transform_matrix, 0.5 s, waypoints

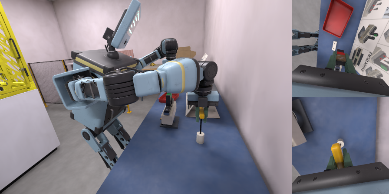R 600 -147 121, 0 0 -100, 100 6 0, 17. L 400 220 220, 0 0 -100, 100 6 0, 24. Base. Camera 595 -678 430, -39 85 -35, 92 38 -10
right matrix: -0.060 0.998 0.003 0.600 0.998 0.060 0.003 -0.147 0.002 0.004 -1.000 0.121; gripper: 0.017
left matrix: -0.063 0.998 0.002 0.400 0.998 0.063 -0.003 0.220 -0.003 0.002 -1.000 0.220; gripper: 0.024
base: 0.000 0.000 0.000

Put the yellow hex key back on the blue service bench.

right matrix: -0.060 0.998 0.003 0.600 0.998 0.060 0.002 -0.148 0.002 0.003 -1.000 0.088; gripper: 0.050
left matrix: -0.063 0.998 0.001 0.400 0.998 0.063 -0.004 0.220 -0.004 0.000 -1.000 0.220; gripper: 0.000
